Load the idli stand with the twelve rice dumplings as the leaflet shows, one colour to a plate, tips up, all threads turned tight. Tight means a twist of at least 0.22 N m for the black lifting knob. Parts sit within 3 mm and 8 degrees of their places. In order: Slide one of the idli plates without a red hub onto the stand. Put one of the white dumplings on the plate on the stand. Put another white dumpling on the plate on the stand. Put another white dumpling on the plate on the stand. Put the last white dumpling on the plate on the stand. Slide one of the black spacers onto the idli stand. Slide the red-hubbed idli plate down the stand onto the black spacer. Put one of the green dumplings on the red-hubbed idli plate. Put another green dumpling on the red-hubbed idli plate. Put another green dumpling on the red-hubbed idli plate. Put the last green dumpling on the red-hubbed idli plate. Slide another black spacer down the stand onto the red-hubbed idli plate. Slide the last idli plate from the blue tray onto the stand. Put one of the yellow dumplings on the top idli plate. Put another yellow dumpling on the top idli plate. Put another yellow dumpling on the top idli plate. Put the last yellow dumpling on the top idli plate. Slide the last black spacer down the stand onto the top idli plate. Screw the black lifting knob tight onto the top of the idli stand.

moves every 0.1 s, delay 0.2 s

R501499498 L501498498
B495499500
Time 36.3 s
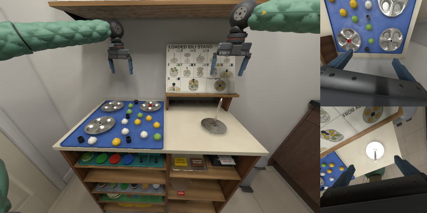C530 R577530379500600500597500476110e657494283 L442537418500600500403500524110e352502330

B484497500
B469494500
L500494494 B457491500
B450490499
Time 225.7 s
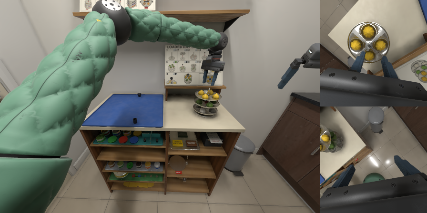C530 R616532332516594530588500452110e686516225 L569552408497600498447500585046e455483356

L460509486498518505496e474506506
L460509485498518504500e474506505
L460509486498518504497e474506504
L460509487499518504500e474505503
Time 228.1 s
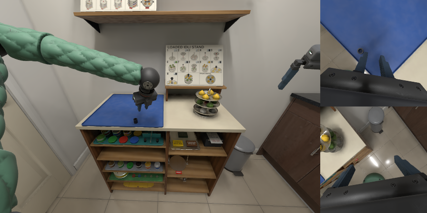C530 R617532332516594530588500452110e687517225 L471578379475587543587500550032e365494337

L481514495506508502500e479525496
L491517498503503501500
L498511499
hold
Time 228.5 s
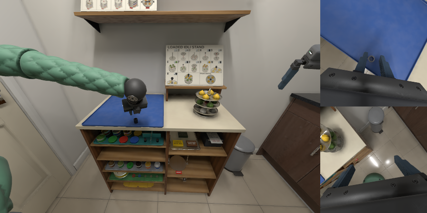C530 R617531332516594530588500452110e688517225 L463584377479582553593500537032e354505334

hold
hold
L498499499
hold
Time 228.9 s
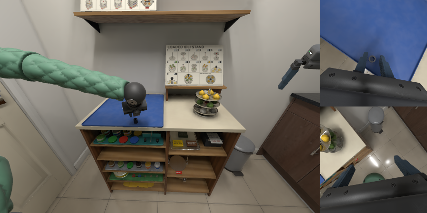C530 R617532332516594530588500452110e687517225 L463585377479582553593500537032e354505335

L499505500
L499514500
L499520499e500522513
L499518499e500525513
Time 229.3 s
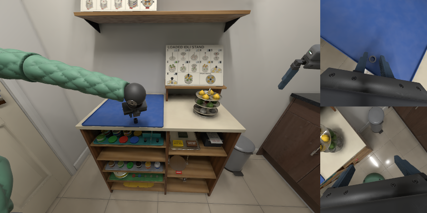C530 R617532332516594530588500452110e687517225 L463588377479582553593500537032e354507336

L498512500
L498504500
hold
hold
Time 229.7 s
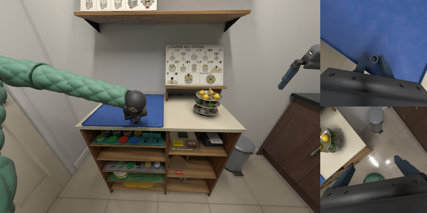C530 R617532332516594530588500452110e687517225 L462594377479582553593500537032e354513338

L500499499500501500467
hold
hold
hold
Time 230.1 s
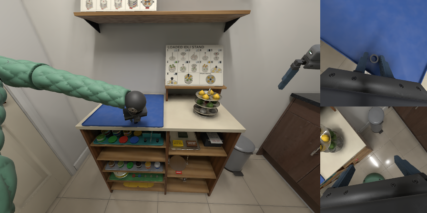C530 R617532332516594530588500452110e687517225 L463594377479582554593500536021e353513339

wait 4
L500500499
hold
hold
hold
L500486500
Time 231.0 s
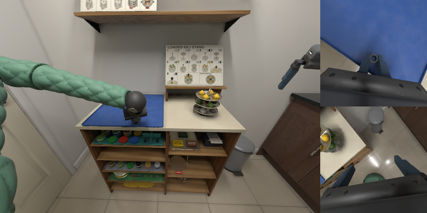C530 R617532332516594530588500452110e687517225 L463594377479582554593500536021e354513339

L503472501
L515464503500501500500
L528465506500503500500e526476510
L541471510500505500500e537474518
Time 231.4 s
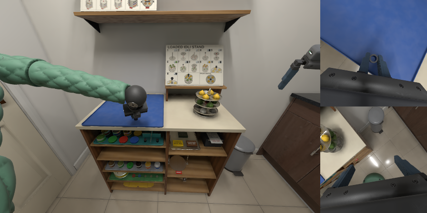C530 R617531332516594530588500452110e687517225 L468582378480582554594500535021e355509338

L547478512500506500500e543478522
L550482512500506500500e546481523
L550483512500506499500e546485521
L549483512501506499500e544487520
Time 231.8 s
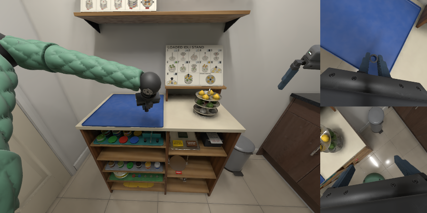C530 R617532332516594530588500452110e687517225 L485574383483582555596501528021e372498345

L549482512501506499500e545489519
L549483512500506500500e545491517
L549482512500506500500e544492515
L549482512500506499500e544493513
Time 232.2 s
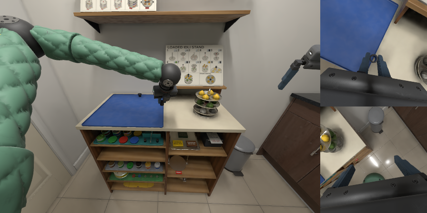C530 R617532332516594530588500452110e687517225 L507568388488582556598501520021e391492352

L549482512501506499500e543494512
L548484512501506499500e543497512
L549483512500506500500e544498511
L548483512500506500500e544499510
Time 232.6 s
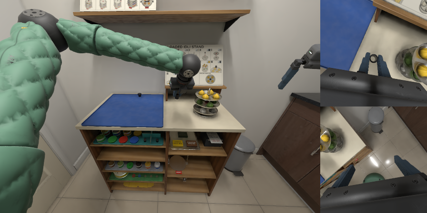C530 R617532332516594530588500452110e686517225 L529560394493582557599500511021e409488357

L549482512501506499500e544501509
L548482512501506499500e543501507
L548483512501506499500e545503506
L548482511501506499500e545504505
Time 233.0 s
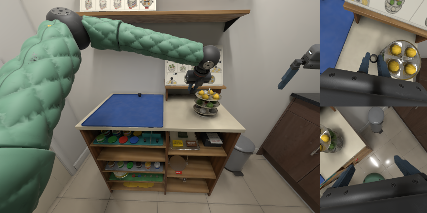C530 R616532332516594530588500452110e686517225 L553553400499582557600500501021e427487359

L545484511500506500500e543505505
L537489509500505500500e537507504
L526496506501504499500e528508504
L513502503
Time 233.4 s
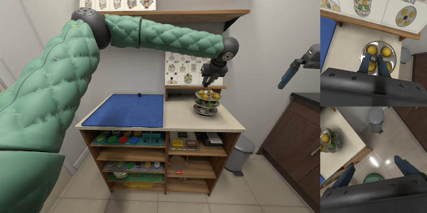C530 R616532332516594530588500452110e686517225 L570548404503582557600501494021e443487360

L503504501
L499504499
hold
hold
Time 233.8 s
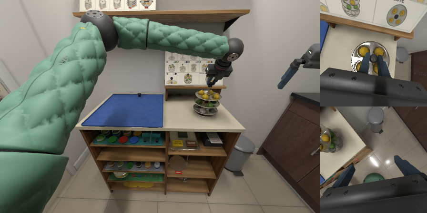C530 R616532332516594530588500452110e686516225 L574549405504582557600500492021e446489361

hold
L499504500
L500509500
L500512500
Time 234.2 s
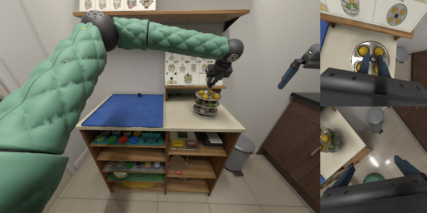C530 R616532332516594530588500452110e686517225 L574550405504582557600500492021e446489361

L499512499
L498513499
L498512499
L499511499
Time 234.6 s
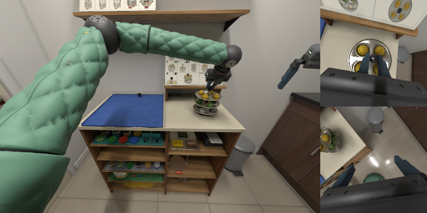C530 R616532332516594530588500452110e686517225 L575556405504582557600500492021e447492362

L499507499e507506503
L499504499e507504502
hold
hold
